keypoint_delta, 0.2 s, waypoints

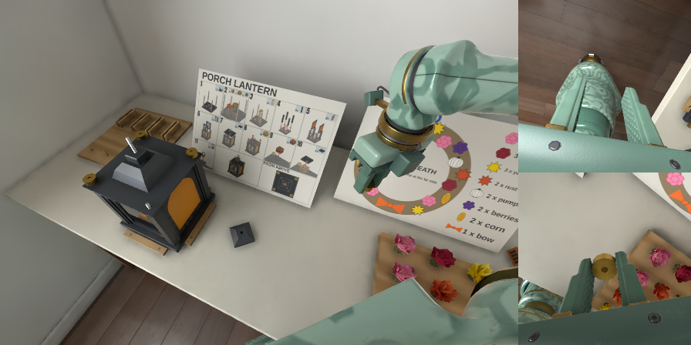R 208 349 256, 0 100 0, 92 0 39, 25. L -424 382 3, 1 100 0, 32 0 95, 40. Base. Head -20 51. Camera 580, 0 78 63, 100 0 0

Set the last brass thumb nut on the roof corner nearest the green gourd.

R457498498512499500484500500 L500500500500500500500500500 B500500500 E501500
